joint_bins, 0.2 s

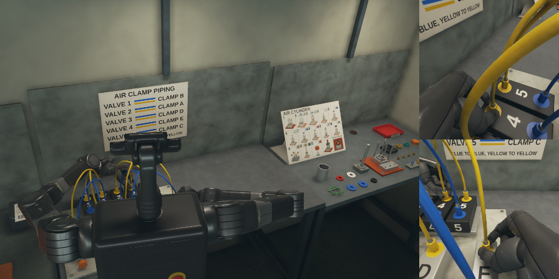R joints 54 63 -82 121 17 -32 103, 438 -133 65, 13 62 -78, 99 -5 13, 0, tips 21 40 123, 16 60 126, 7 46 62, -10 43 56, -22 42 51. L joints 67 27 -69 64 101 -52 -1, 574 45 87, -31 -46 -83, -83 55 0, 0, tips 18 -38 124, 16 -59 126, 7 -45 62, -10 -43 56, -22 -42 51. Torso joints 335. Base. Camera -730 43 1110, 83 -22 -52, -23 -97 5

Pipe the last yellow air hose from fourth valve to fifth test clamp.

128 128 128 128 128 128 128 0 128 128 128 128 128 128 128 128 128 128 128 128 128 128 128 128 128 128 128 128 128 128 0 128 128 128 128 128 128 128 128 128 128 128 128 128 128 128 128 128 128 128
